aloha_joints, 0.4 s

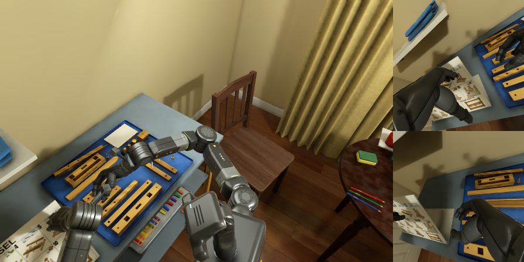R joints 104 43 -76 105 -97 57 -75, 566 -33 191, -5 85 -53, 91 -18 -37, 30, tips 15 24 124, 24 68 125, 6 69 125, -10 40 66, -22 39 59. L joints 117 34 -67 102 74 -103 62, 529 124 256, 0 0 -100, -100 0 0, 96, tips 15 12 123, 21 -106 124, 4 -106 125, -13 -107 122, -28 -104 102. Torso joints 158. Base. Camera 65 351 1137, 24 -65 -72, -91 -42 7
[2.042, 0.598, -1.172, 1.779, 1.298, -1.802, 1.087, 1.00, 0.015, 0.012, 0.123, 0.021, -0.106, 0.124, 0.004, -0.106, 0.125, -0.013, -0.107, 0.122, -0.028, -0.104, 0.102, 1.821, 0.759, -1.321, 1.827, -1.690, 0.997, -1.312, 0.31, 0.015, 0.024, 0.124, 0.024, 0.068, 0.125, 0.006, 0.069, 0.125, -0.010, 0.040, 0.066, -0.022, 0.039, 0.059, 0.158, 0.000, 0.000, 0.000]

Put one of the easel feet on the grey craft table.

[2.042, 0.598, -1.172, 1.780, 1.298, -1.803, 1.088, 1.00, 0.015, 0.012, 0.123, 0.021, -0.106, 0.124, 0.004, -0.106, 0.125, -0.013, -0.107, 0.122, -0.028, -0.104, 0.102, 1.620, 0.637, -1.317, 1.825, -1.997, 0.742, -0.886, 0.32, 0.015, 0.024, 0.124, 0.024, 0.069, 0.125, 0.006, 0.069, 0.125, -0.010, 0.041, 0.066, -0.021, 0.039, 0.059, 0.158, 0.000, 0.000, 0.000]
